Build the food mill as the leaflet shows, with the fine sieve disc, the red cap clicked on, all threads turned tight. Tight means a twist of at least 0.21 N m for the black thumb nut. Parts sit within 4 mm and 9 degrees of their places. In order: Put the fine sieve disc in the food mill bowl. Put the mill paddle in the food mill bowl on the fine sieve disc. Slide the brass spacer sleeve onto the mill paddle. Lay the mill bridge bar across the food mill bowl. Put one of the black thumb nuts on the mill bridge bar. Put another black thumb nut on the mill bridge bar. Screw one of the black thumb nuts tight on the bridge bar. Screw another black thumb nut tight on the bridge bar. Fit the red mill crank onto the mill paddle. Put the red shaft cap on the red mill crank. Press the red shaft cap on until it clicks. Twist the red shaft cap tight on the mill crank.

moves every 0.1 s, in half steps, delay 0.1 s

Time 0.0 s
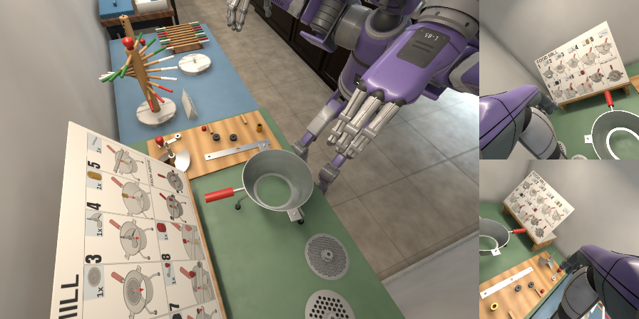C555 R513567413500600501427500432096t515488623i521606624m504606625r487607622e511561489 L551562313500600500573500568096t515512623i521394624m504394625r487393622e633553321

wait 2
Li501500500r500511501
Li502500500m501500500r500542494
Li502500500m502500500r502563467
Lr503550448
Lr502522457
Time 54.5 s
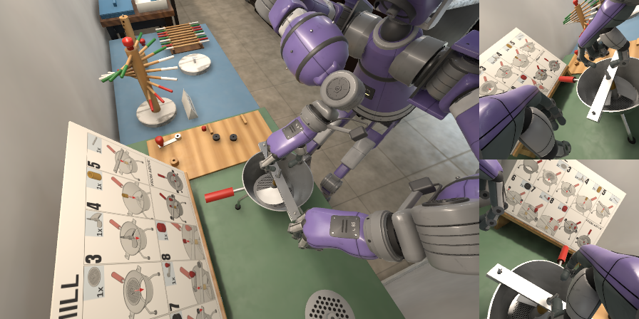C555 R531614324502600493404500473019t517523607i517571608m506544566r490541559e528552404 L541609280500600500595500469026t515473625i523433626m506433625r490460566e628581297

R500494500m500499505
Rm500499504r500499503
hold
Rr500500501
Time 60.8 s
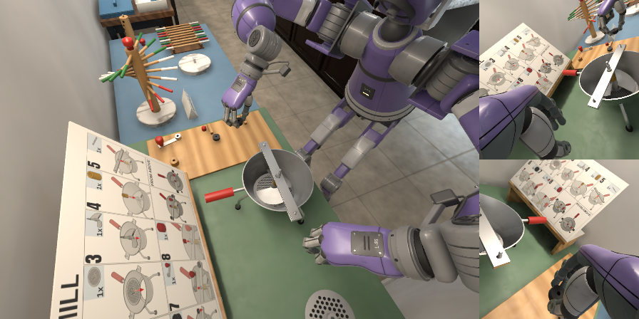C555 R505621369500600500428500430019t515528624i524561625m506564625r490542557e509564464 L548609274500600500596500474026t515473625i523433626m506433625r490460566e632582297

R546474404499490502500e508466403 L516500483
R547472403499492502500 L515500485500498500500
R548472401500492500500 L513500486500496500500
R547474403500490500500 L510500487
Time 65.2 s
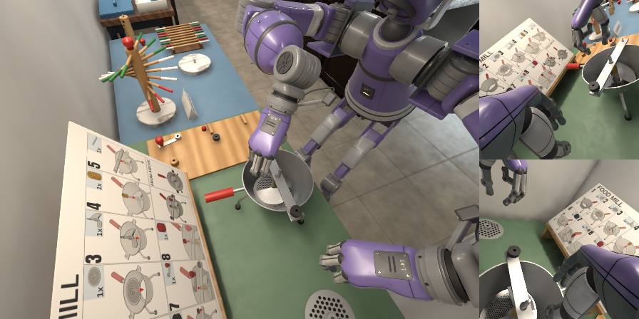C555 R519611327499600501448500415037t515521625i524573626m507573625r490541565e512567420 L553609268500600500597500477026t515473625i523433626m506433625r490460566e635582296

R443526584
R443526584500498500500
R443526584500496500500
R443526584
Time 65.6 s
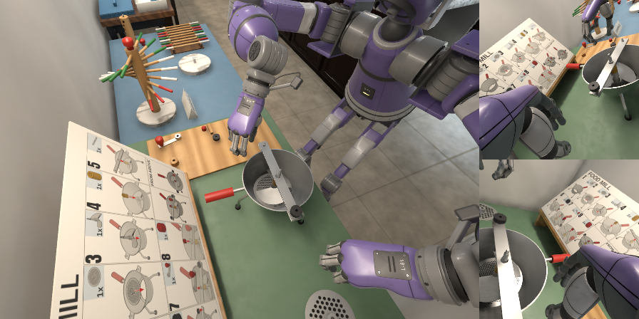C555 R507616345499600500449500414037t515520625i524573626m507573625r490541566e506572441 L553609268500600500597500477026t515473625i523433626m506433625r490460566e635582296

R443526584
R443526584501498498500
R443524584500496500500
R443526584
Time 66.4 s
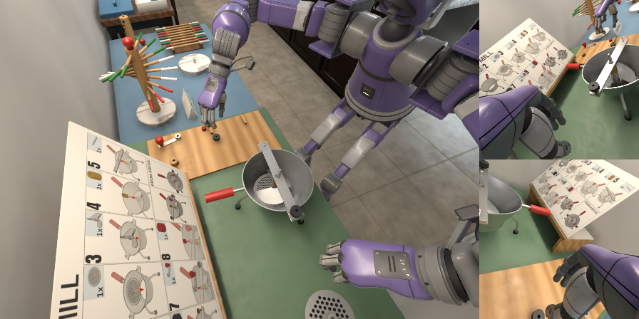C555 R484630381500600500453500412037t515520625i524573626m507573625r490541566e510582477 L553609268500600500597500477026t515473625i523433626m506433625r490460566e635582296

R499576502
R500556500
R500528500
hold
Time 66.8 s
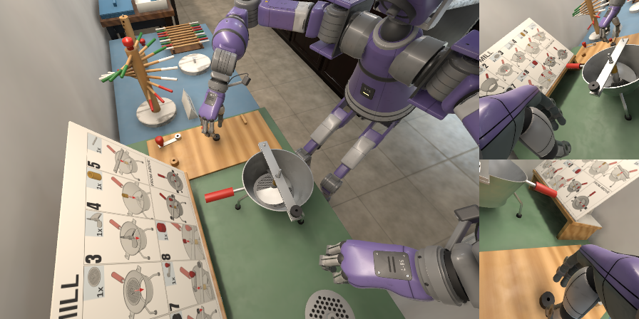C555 R483646383500600500453500412037t515520625i524573626m507573625r490541566e510587477 L553609268500600500597500477026t515473625i523433626m506433625r490460566e635582296

hold
hold
R501518498
R499534497
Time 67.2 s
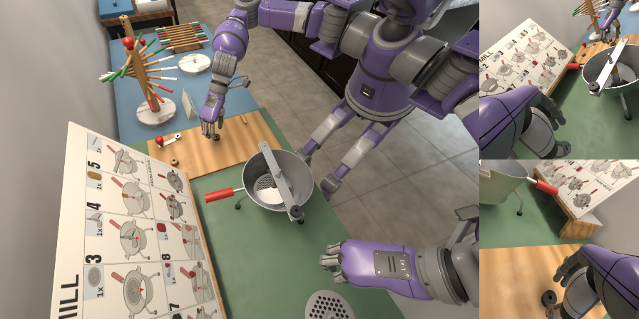C555 R483647383500600500453500412037t515520625i524573626m507573625r490541566e510587477 L553609268500600500597500477026t515473625i523433626m506433625r490460566e635582296

R498536499
R500528500
R501516498
hold
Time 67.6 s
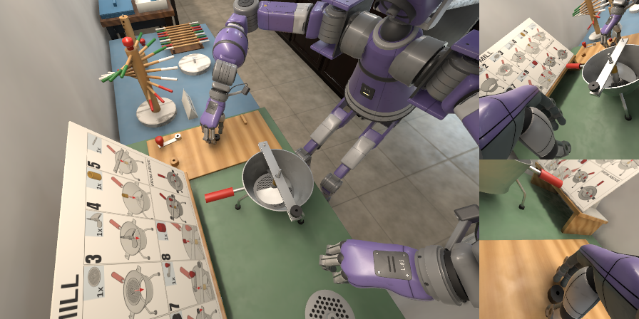C555 R483654383500600500453500412037t515520625i524573626m507573625r490541566e510590476 L553609268500600500597500477026t515473625i523433626m506433625r490460566e635582296

R500500500
hold
Rt500503500i500496500m500497500
Rt500506500i500494500m500495500
Ri500494500m500495500
Rt500505500i500494500m500495500
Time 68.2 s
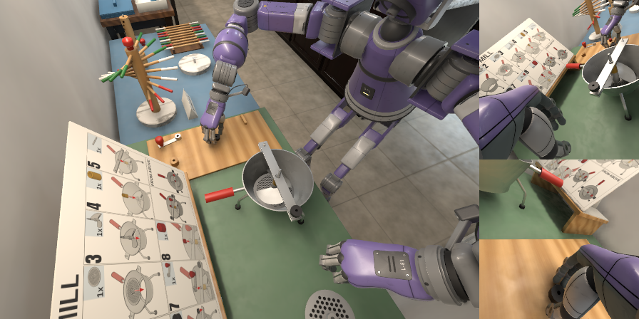C555 R483654383500600500453500412031t515523625i524569626m506570625r490541566e510590476 L553609268500600500597500477026t515473625i523433626m506433625r490460566e635582296

Rt500505500i500494500m500495500
Rt500505500i500494500m500495500
Rt499500500i500493500m500499500
Rt500504499i500497499m500498499
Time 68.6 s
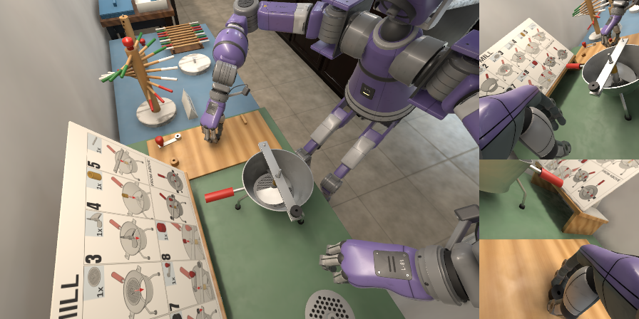C555 R483654383500600500453500412021t515528625i524563626m507565626r490541566e510590476 L553609268500600500597500477026t515473625i523433626m506433625r490460566e635582296

Rt501510497i499497498m500496498r500500498
Rt501512497r500500497
R501496498t501508498m500497499 L498500505
R507474494r500500497 L487504525500504500500
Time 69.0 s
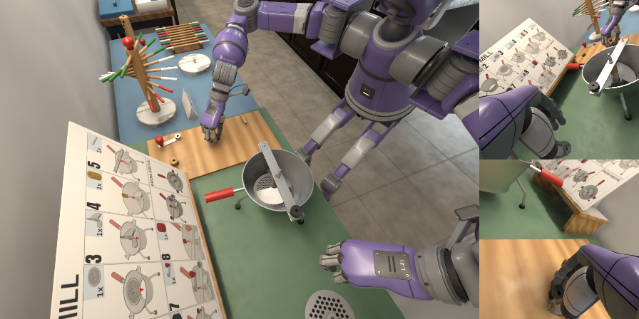C555 R483654383500600500453500412020t515529624i524562626m507564625r490541564e510590476 L553609268500600500597500477026t515473625i523433626m506433625r490460566e635582296

R517448486r500500497 L474508550500508500500
R534436471500502500500 L464510572500510500500
R553432458500504500500t501508498i499496499m499496498r500501497e490472472 L458512586500514500500e491502500
R560434452 L455512587500514500500
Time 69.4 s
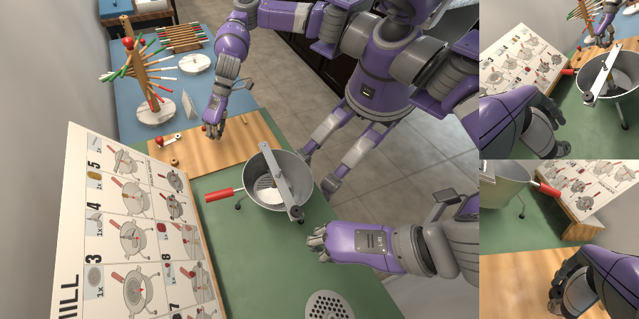C555 R487645379500600500452500412020t515528624i524562625m507565626r490541560e509588475 L548610278500600500596500472026t515473625i523433626m506433625r490460566e635583296

R564430449500504500500t501509498i499495499r500501497 L456510586502514501500
R564432449500504500500t501510497m500495498r500501498 L466510568502512501500
R564430449500504500500 L474508550500508500500
R564432449501504498500r500501499 L487502525500504500500
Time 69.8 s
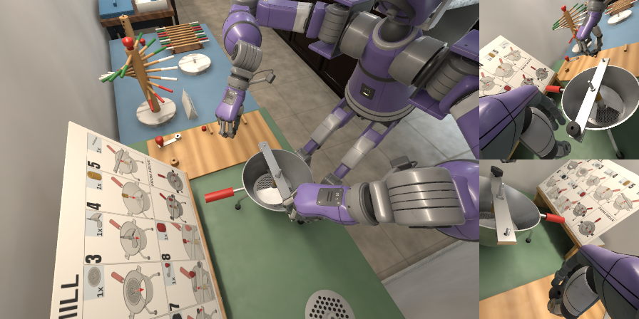C555 R500630369500600500450500414019t516529624i523562626m506564625r490542557e507581465 L539613296500600500593500463026t515473625i523433626m506433625r490460566e630584297

R564434447501504498500e497458431
R566450448500504500500e501462428
R566470448e504468430
R553494458500502500500e504486441
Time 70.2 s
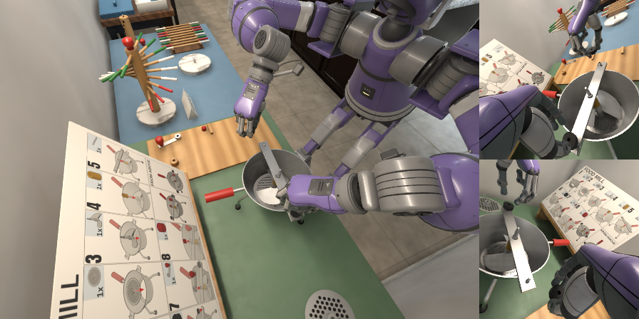C555 R514616357500600500447500415019t516529624i524562626m506564625r490543556e506573451 L538613299500600500592500461026t515473625i523433626m506433625r490460566e629584297

R534510473e503502458
R517510486e501500483
R504504495498500499500e501502494
Re500502500
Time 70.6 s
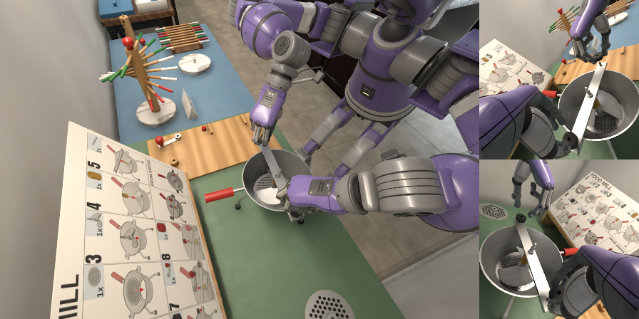C555 R523616350500600500446500416019t516529624i524562626m506564625r490543556e506571441 L538613299500600500592500461026t515473625i523433626m506433625r490460566e629584297

hold
hold
Rt500509498i499494498
hold
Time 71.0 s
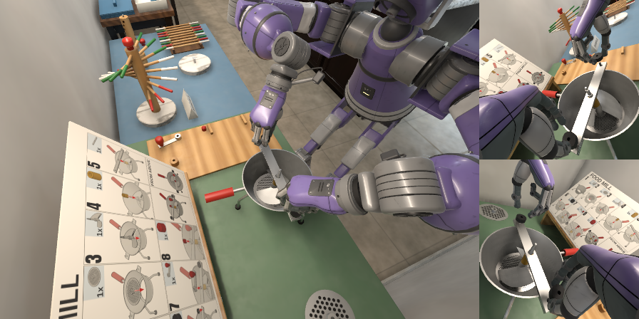C555 R523616350500600500446500416019t516529624i524562626m506564625r490543556e506572441 L538613299500600500592500461026t515473625i523433626m506433625r490460566e629584297

R499502502
R499508502496500498500
R499512502
R500514500498500499500
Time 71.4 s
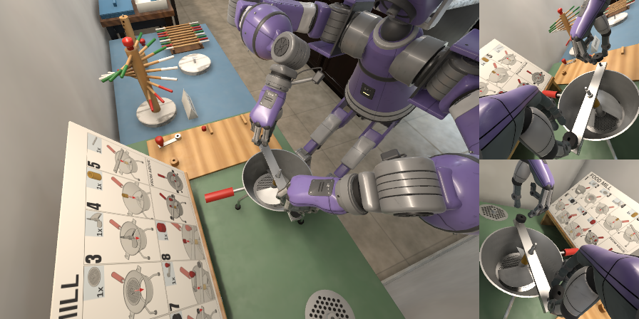C555 R523617350501600498446499416019t515528624i523562625m506564625r490543556e506572442 L538613299500600500592500461026t515473625i523433626m506433625r490460566e629584297

R500514500
R500514500
R500512500
hold
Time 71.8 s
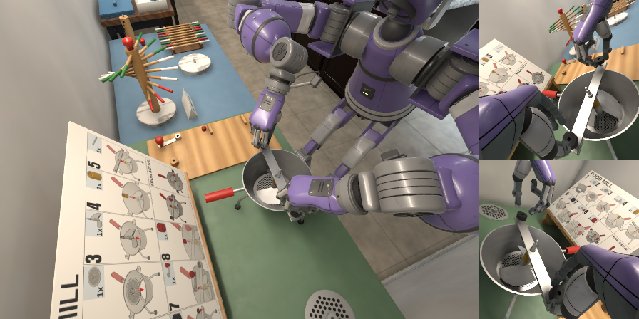C555 R522620350501600498446499416019t515528624i523562625m506564625r490543556e506574442 L538613299500600500592500461026t515473625i523433626m506433625r490460566e629584297

hold
hold
Rt500505499i500497499m500498499 L500502500500462500500t500503500i500497500m500497500
R499500502500502500500t500499500i500499500m500499500 L500504500500422500500
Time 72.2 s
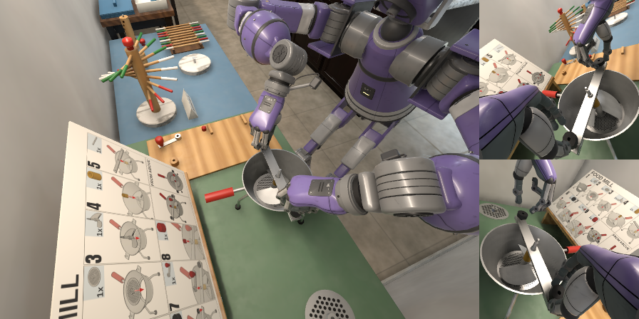C555 R522621350501600498446499416019t515529624i523562625m506564625r490543556e506574442 L538613298500600500593500465026t515474625i523433626m506433625r490460566e629584297

Ri500501500m500501500 L501502503500410500500e532478497
R500500500500498500500t500498500i500502500m500501500 L499504502500410500500m500499500
R500500500500488500500t500498500i499502500m500502500 L497504501500410500500
R500500500500480500500t500497500i499503500m500503500 L497504501501408503500
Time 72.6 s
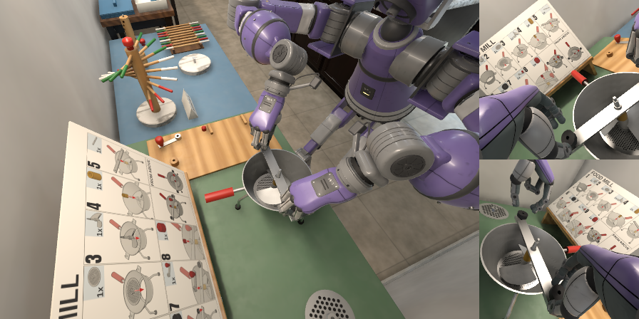C555 R523621350501600498447499415023t515527624i524564626m506566625r490543556e506575442 L538614299501600500595499531031t515476625i523430626m506430625r490460566e634580296

R500500500500478500500t500497500i500506500m500504500r500498504 L500502500499408502500
R499500502500476500500r500499505 L500502500500410500500e444478513
R497500501499476502500r500499505 L500504500501408498500
R498500499499476502500r500499505 L498504499501406498500
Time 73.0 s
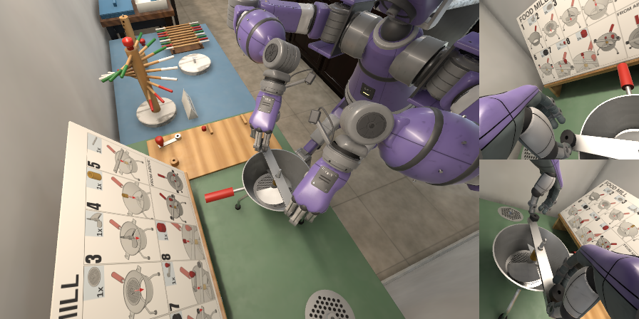C555 R523621350501600498463499407031t515524624i524570626m506570625r490542560e505576445 L538615299500600500554500584031t515476625i523430626m506430625r490460566e626577298

R500502500502476501500r500499505 L499508502501412498500e425488526
R500500500502476501500e500504500 L499514502500422500500e436470531
R500500500500476500500 L500524500498454499500e464470522
R500500500500476500500 L502532501501484498500
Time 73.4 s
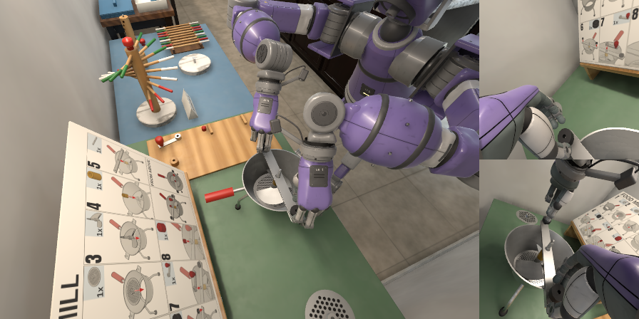C555 R522621350500600499480499402032t515524624i524570626m506570625r490541565e505577447 L538617299499600500496500600031t515476625i523430626m506430625r490460566e611573304

R500500500502476501500 L502524501
R501500498502478501500 L500510500500500500500
R500500500500478500500e501498498
R500500500500478500500
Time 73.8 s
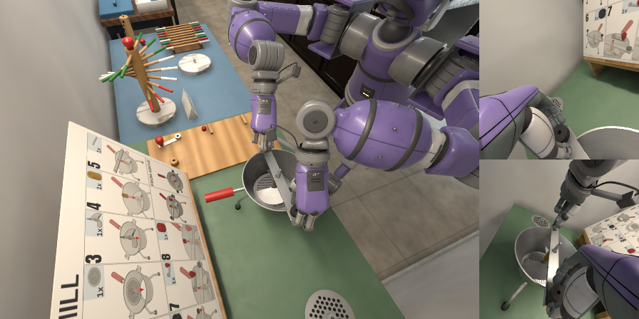C555 R522621350500600500498500400032t515524624i524570626m506570625r490541566e505578447 L538621299500600500492500600031t515476625i523430626m506430625r490460566e609573305

R500500500500486500500
R500502500
hold
hold
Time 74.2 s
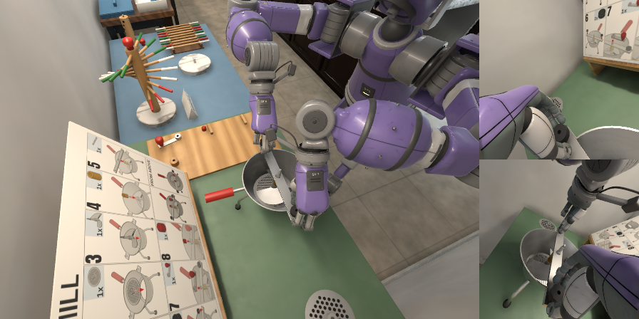C555 R522621350500600500507500400032t515524624i524570626m506570625r490541566e505578447 L538621299500600500493500600031t515476625i523430626m506430625r490460566e609572305

Rt500502500i500496500m500497500 Lt500496500i500503500m500503500
Rt500504500i500494500m500495500 Lt500494500i500506500m500505500
Rt500504500i500494500m500495500 L500500500500502500500m500505500
Rt500504500i500493499m500495500 Lt500495500i500506500m500505500
Rt500504500i500493499m500495500 Lt500499499i500502499m500501499
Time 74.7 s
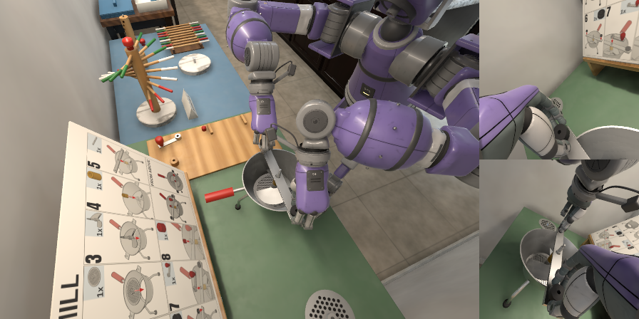C555 R522621350500600500507500400023t515527624i524565626m506566625r490541566e505578447 L538621299500600500494500600023t515472625i524434626m506434626r490460566e609572305

R500500500500508500500t500501499i500498499m500499499 L500500500500506500500t501494499i500503499m500502499r500500499
R501502503500540500500t500506498i499497499m500498498r500500499 L500500500500540500500t501490497i499505498m500504498r500500497
R501502503502574501500t501511497i499496498m500496498r500500497e502488486 L500500500500574500500t501488497i499506499m500505498e529502484
R502500501500594500500i498493498m500495498 L500500500500594500500m500506498r500500497
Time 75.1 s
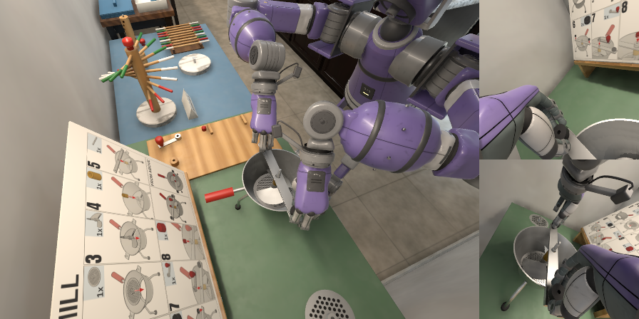C555 R522621351500600500486500401021t515529624i524564626m506565625r490541565e505577447 L538621299501600500514500599020t515471624i524436625m506435625r490460564e612573303

R501500498500602500500m500494498r500500497 L501498498501604503500r500500497
R501500498500606500500r500500497 L500500500502606501500t500489497e586516479
R500500500500612500500t502508498 L500500500502610501500i499505498r500500497
R500500500500606500500r500500497e528480405 L500500500502606501500
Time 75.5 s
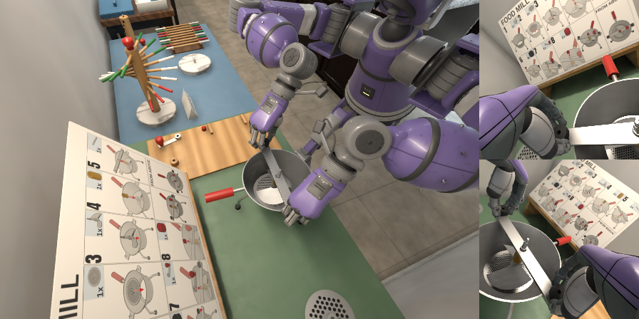C555 R522621350501600500421500439020t514529624i524564625m506565625r490541561e507573436 L538621299501600500580499561020t515471624i524436626m506435625r490460561e629575298

R500500500502600501500e539456410 L500500500499600502500r500499497
R502500501502594501500t502509498r500501497e551432418 L500498500499594502500
R502500501502594501500e559428425 L498498499500594500500
R500500500503596499500e556452431 L498498499500596500500r500499498e455534504
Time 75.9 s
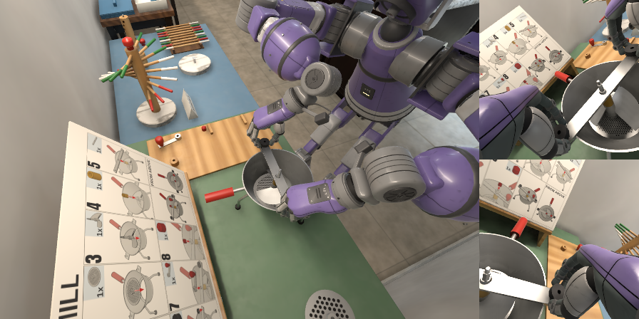C555 R522621350500600500400500510020t515529624i524563625m506565625r490541558e514564417 L538621299501600500600499490020t516471624i523436625m506435625r490459557e636580296

R500500500501602498500r500501499e554470436 L500498500500602500500
R502500501500594500500e546486446 L499500502502596501500
R502500501500556500500 L499498502502560501500
R502500501500520500500
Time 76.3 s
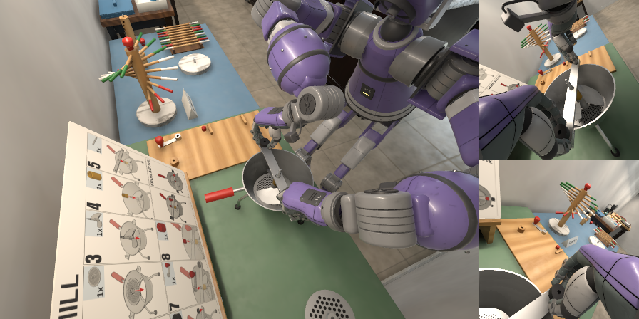C555 R522621350500600500430500571020t515529624i524563625m506564625r490543556e525557404 L538621298500600501571501429020t516471624i523436625m506436625r490458556e623585298

L500498504498504499500t498488497r500499500
hold
R500500500 L499498502
hold
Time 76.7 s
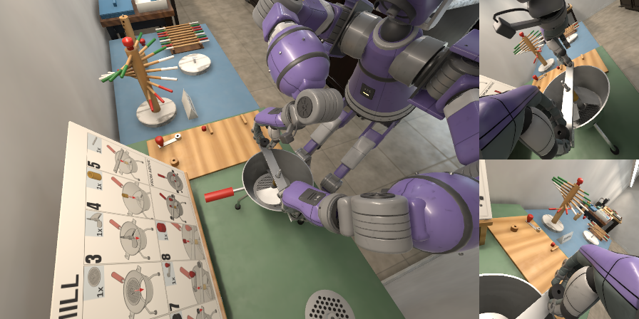C555 R522621350500600500433500574020t516529624i524563625m506564625r490543556e526557402 L538621299499600501568501426020t515471625i523437625m506436625r490457556e621585299

hold
Rt501507499i499496499m500497499 Lt499491498i500503500m500503499
Rt500502500i500499500m500499500 Lt500498500i500501500m500501500
Rt500499500i500501500m500501500 L499498502498498499500t500501500i500499500m500499500
R500500500500492500500t500499500i500501500m500501500 L499500502498492499500t500501500i500498500m500499500
R500500500500454500500t500498500i500502500m500502500 L500500500499454497500t500501500i500497500m500498500
